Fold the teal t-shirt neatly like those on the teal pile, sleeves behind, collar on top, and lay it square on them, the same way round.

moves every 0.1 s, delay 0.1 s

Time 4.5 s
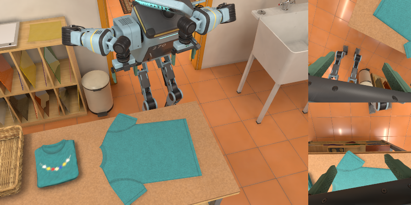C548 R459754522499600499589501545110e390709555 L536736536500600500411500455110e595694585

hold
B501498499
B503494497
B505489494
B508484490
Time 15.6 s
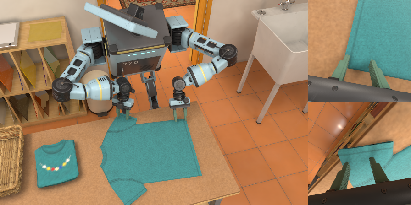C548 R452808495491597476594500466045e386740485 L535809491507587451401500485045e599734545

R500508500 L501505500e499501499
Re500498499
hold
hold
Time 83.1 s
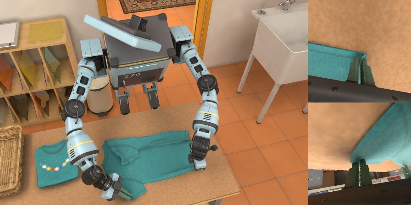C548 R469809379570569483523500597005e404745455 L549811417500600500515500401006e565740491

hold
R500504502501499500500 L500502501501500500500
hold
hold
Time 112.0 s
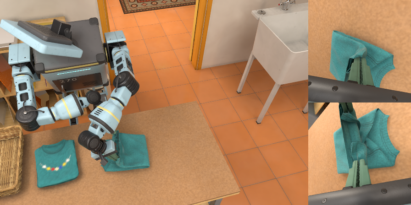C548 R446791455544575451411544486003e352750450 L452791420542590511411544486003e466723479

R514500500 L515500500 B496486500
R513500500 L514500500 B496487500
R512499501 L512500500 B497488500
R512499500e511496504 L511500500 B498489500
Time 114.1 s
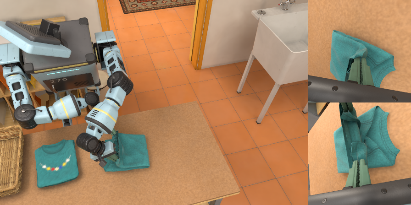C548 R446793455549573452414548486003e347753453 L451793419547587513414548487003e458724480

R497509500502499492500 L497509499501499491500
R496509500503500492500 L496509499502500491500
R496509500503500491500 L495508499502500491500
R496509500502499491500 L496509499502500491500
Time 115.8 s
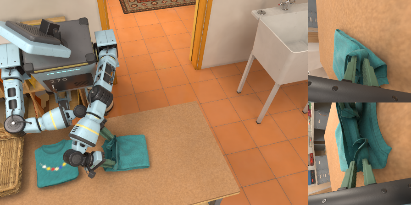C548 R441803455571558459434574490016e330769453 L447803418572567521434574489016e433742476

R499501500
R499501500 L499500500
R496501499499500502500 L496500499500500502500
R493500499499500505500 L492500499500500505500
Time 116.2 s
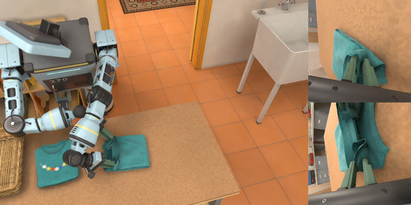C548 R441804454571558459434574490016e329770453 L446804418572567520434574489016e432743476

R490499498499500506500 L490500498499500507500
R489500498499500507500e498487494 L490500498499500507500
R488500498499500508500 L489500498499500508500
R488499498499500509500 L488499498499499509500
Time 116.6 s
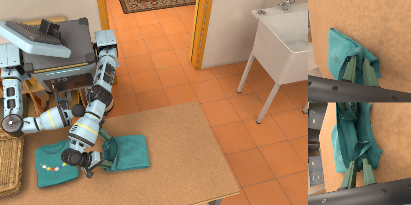C548 R437804454566563458428568489016e328766451 L442804417565573520428568489016e432742476

R488499497499499510500 L487498498500499510500
R487498497499499510503 L487498499500499510503
R486497497499500511500 L487497498499499510500
R487497498499500511503 L487496498499499511500
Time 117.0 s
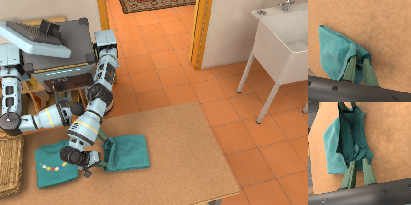C548 R431803453556571457419557487017e328760449 L437803417554582520419557488019e434739476

R490496499499499511500 L489496499500499511500
R493495498499499511510e510482498 L492495499500499511510
R496494499499500511500 L496494500500500511500
R499493500499500510508 L499492501500500511509
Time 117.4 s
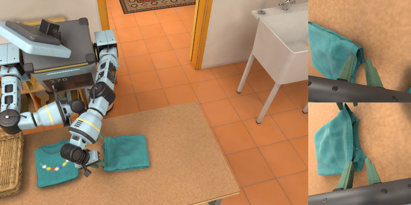C548 R426801452544579457410542486030e331754448 L432801416539590520411542486030e437736476

R502491499500500510500 L502491501500499510500
R504491499500500509507 L503491501500499509507
R504491499499499508500 L504491501500500509500
R505491499500499508505 L505491501500500508505
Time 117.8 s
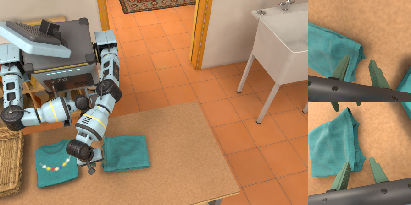C548 R427797452532584456405528486045e337748448 L432797416525595520405528485046e446733476

R506491500500500507500 L506492502500499506500
R506493500500500505500 L505493502500499505500
R504496500500500503500 L503495501500500503500
R501499500
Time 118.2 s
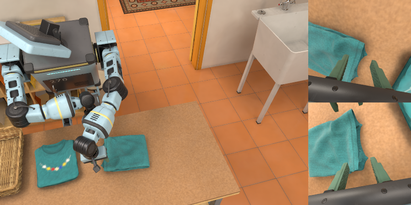C548 R429794452523587456403518485050e344743450 L434794417515597520403518485051e453730478

hold
hold
R503502500500500499504 L503503501500500500503
R507505500500500499509 L506507502500500500509
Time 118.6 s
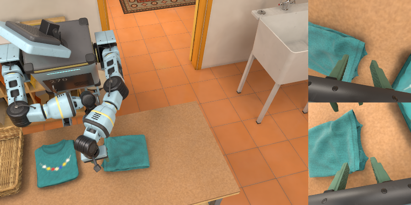C548 R429793452522587456403517485050e344743450 L434793417515597520403518485051e453730478

R510507500 L508509503501500499500
R511508500501500499506 L508510503501500499506
R510510500501500498500 L507511503501500499500
R508512499501500498503 L506512502501500498500
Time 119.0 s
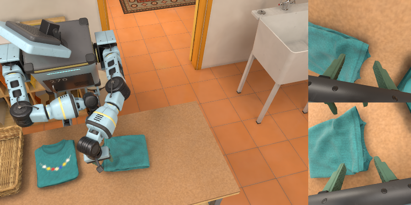C548 R433796452523587457403518485065e347745452 L438797418515597521403519485066e456731478

R505512500 L503513501
R502512500 L501514501
R501512500 L501513501
R500512500 L500512500500499500503
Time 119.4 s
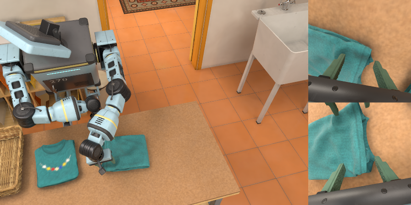C548 R436802451525587458403520485068e348748453 L439803419517596522403520485066e456735478

R500511501 L500511500
R500509500501500499494 L500509500500500499495
R502505500 L502505500
R502502500500500499487 L503502500500500499486
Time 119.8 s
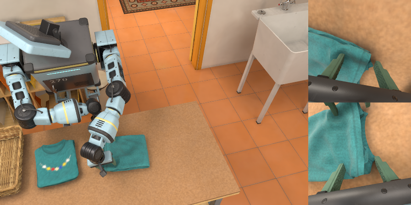C548 R436806451525587458403521485068e348751453 L439807419517596522403521485069e455737478

R503501501 L504501501500500499500
R504501501500500498493 L503501501500500499490
R504501501 L503501500500500498490
R503501500500500499500e500498500 L504501500501500498504
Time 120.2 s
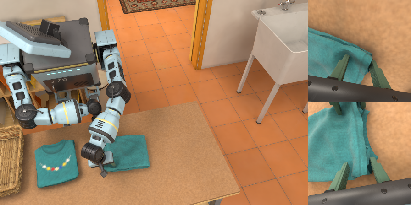C548 R437807452527587458404523485048e349752454 L441808419519596522404522485045e455738478

R502502500500500499500e501498500 L502502501
R501503500 L501503501
R500504500 L500504500
R500504500 L500504499
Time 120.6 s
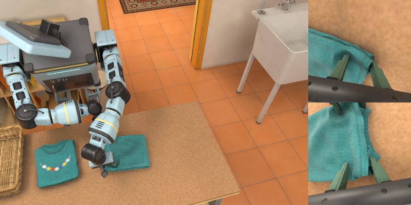C548 R438808452528586458404524485048e349752454 L442809420520595523404524485049e455738478

hold
R500503500
hold
hold
R501503501501500497493 L502503500500500498492
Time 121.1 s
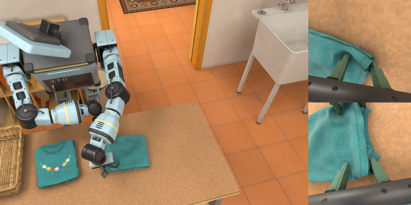C548 R438809452528586458404524485048e349752454 L442810419520595523404524485048e454739478

R503503501502500495490 L503503500500500495490
R504503500502500494493 L504503500501500493490
R505503500501500494490 L505503500501500493490
R505503501501500494500 L506503501501500494500
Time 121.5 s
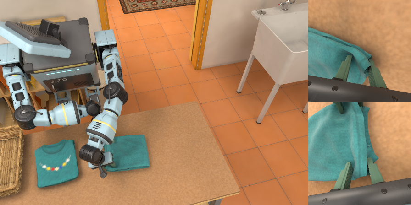C548 R439809452534585459406530485029e347754453 L442810419527593524406531485030e452739477

R504503501502500494495 L506503501501500494494
R504504501502499493500 L506503501501500494500
R505504500501500493493 L505503500501500493494
R505504501501500494500 L505504500501500493500
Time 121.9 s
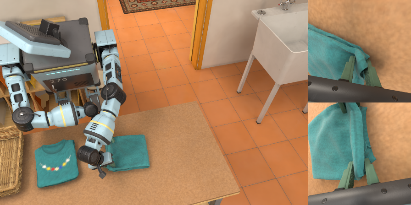C548 R440809452541582460409539486017e344756453 L444810420535591525409539486017e450740477

R504504501502500495494 L505504500501500494494
R504505501502500495500 L506505501501500495500
R504505500501500496494 L505505501501500496495
R504505500 L505505501
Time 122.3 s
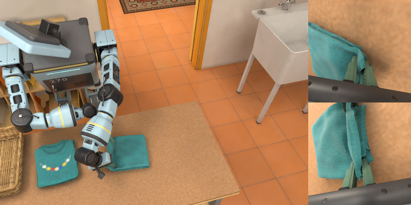C548 R441809452547579461412546487010e342759452 L445810420542587526412546487008e446741476

R503506500501499500495 L505505500
R503506500501499500495
hold
hold
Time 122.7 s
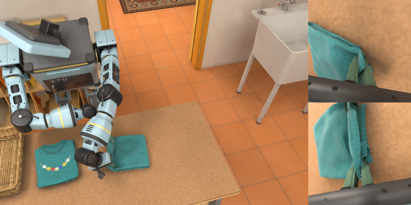C548 R442809452549578461413548486008e342759453 L445810420543587526413547487008e445742476

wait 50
R502501500500500502500 L504500500500500501500
R502496500500500503500 L504495500500500502500
R503492501500500503500 L504490500500499503500
R502488501499500503500e508487500 L502486500499499503500
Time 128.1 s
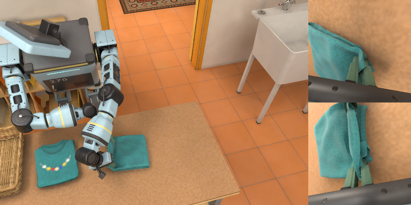C548 R442808452548579461412546486008e343758452 L446809420541587526412546487007e447740477

R501484500498501504500 L500482500499500503500
R501481500499501504500 L500480500500500504500
R502480501499500504500 L501480500500500504500
R501481501498500504500 L502480500500500504500
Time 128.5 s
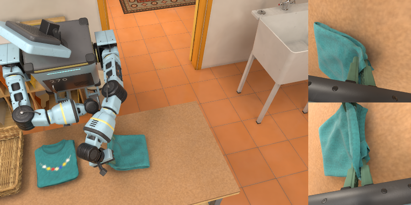C548 R443801453543581459410541486008e346753453 L447801420537589526410541486007e451735477

R501481500498500504500 L501480500500500504500
R502481500499500504500 L501481500500500504500
R501483501499500504500 L501482500500500504500
R501485500499500503500 L501484500500499504500
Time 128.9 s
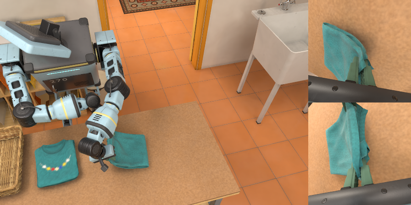C548 R444792453538582458408535485008e349747453 L447793420531592525408535486007e455730478

R501487500499500503500 L501487500
R501490500 L501489500500500502500
R501494500 L500494500
R500498500
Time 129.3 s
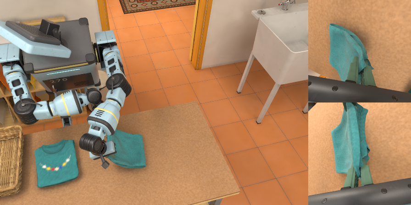C548 R444786453535583457406531485008e352743454 L448786420527593525406531485007e457726479

hold
hold
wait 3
R499494500500500502500 L500494500500500501500
R498488500499499503500 L499487500499499502500
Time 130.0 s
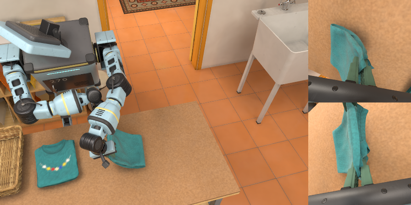C548 R444786453535583457406531485008e352742454 L448786420527593525406531485007e457726479

R498484501499499503500 L499483500499499503500
R497483501500499503500 L499484501500499503500
R496483500500498503500e501486500 L499483501500498503500
R496483500500497503500e500485500 L498482500499497503500
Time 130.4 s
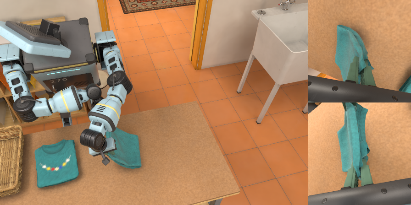C548 R443780453531584457405527484008e353738454 L447780420523594525405527484007e458723480

R495483500500497504500 L498482500499497503500
R494482499500497504500 L498483500500497504500
R493483499499496504500 L497484500500496504500
R492483498499496504500 L496483499499496504500
